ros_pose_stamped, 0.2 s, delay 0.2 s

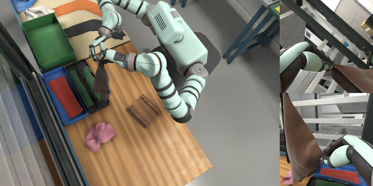R 576 -25 1078, 25 75 -61, 95 -9 29, 0, tips 12 39 102, 17 46 105, 4 45 104. L 602 94 1250, 47 -39 -80, -57 56 -60, 0, tips 13 -38 105, 18 -42 106, 3 -35 103. Base. Camera 741 506 1938, -27 -31 -91, -87 49 8
right_pose: {position: {x: 0.5762, y: -0.0253, z: 1.0777}, orientation: {x: -0.619, y: -0.649, z: -0.401, w: 0.188}}
right_gripper: {position: 0.0000}
right_thumb: {thumb_x: 0.0125, thumb_y: 0.0387, thumb_z: 0.1021}
right_index: {index_x: 0.0173, index_y: 0.0455, index_z: 0.1047}
right_middle: {middle_x: 0.0039, middle_y: 0.0452, middle_z: 0.1037}
left_pose: {position: {x: 0.6025, y: 0.0940, z: 1.2502}, orientation: {x: -0.374, y: 0.871, z: -0.285, w: 0.145}}
left_gripper: {position: 0.0000}
left_thumb: {thumb_x: 0.0130, thumb_y: -0.0378, thumb_z: 0.1047}
left_index: {index_x: 0.0183, index_y: -0.0423, index_z: 0.1055}
left_middle: {middle_x: 0.0033, middle_y: -0.0354, middle_z: 0.1029}
base: {forward: 0.0000, left: 0.0000, turn_left: 0.000}

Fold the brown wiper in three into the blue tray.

right_pose: {position: {x: 0.6009, y: -0.0537, z: 1.0906}, orientation: {x: -0.637, y: -0.663, z: -0.375, w: 0.122}}
right_thumb: {thumb_x: 0.0153, thumb_y: 0.0526, thumb_z: 0.0951}
right_index: {index_x: 0.0166, index_y: 0.0326, index_z: 0.0987}
right_middle: {middle_x: 0.0041, middle_y: 0.0411, middle_z: 0.1017}
left_pose: {position: {x: 0.6236, y: 0.0916, z: 1.2433}, orientation: {x: -0.418, y: 0.851, z: -0.277, w: 0.154}}
left_gripper: {position: 0.0002}
left_thumb: {thumb_x: 0.0158, thumb_y: -0.0601, thumb_z: 0.0940}
left_index: {index_x: 0.0156, index_y: -0.0247, index_z: 0.0967}
left_middle: {middle_x: 0.0041, middle_y: -0.0315, middle_z: 0.1007}
